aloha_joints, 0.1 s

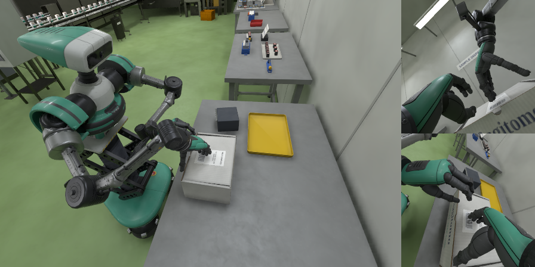R joints 74 41 -35 89 82 -96 -29, 567 -197 144, -5 -9 -99, 41 91 -11, 96, tips 15 -9 124, 21 102 125, 4 103 126, -13 103 122, -28 102 104. L joints 86 8 -99 108 -31 -102 93, 538 -105 162, 91 0 -42, -42 0 -91, 29, tips 15 -25 124, 24 -69 125, 6 -69 125, -10 -40 66, -21 -38 59. Torso joints 166. Base. Camera 737 -613 684, -21 70 -68, 97 22 -8
[1.507, 0.147, -1.720, 1.881, -0.536, -1.783, 1.618, 0.30, 0.015, -0.025, 0.124, 0.024, -0.069, 0.125, 0.006, -0.069, 0.125, -0.010, -0.040, 0.066, -0.021, -0.038, 0.059, 1.298, 0.717, -0.615, 1.558, 1.436, -1.678, -0.513, 1.00, 0.015, -0.009, 0.124, 0.021, 0.102, 0.125, 0.004, 0.103, 0.126, -0.013, 0.103, 0.122, -0.028, 0.102, 0.104, 0.166, 0.000, 0.000, 0.000]

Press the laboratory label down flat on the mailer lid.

[1.508, 0.174, -1.719, 1.907, -0.539, -1.782, 1.617, 0.45, 0.015, -0.016, 0.124, 0.024, -0.077, 0.125, 0.006, -0.078, 0.125, -0.010, -0.040, 0.066, -0.021, -0.038, 0.059, 1.284, 0.726, -0.612, 1.575, 1.437, -1.673, -0.509, 0.99, 0.015, -0.008, 0.124, 0.021, 0.103, 0.125, 0.005, 0.103, 0.126, -0.013, 0.103, 0.121, -0.028, 0.102, 0.104, 0.166, 0.000, 0.000, 0.000]
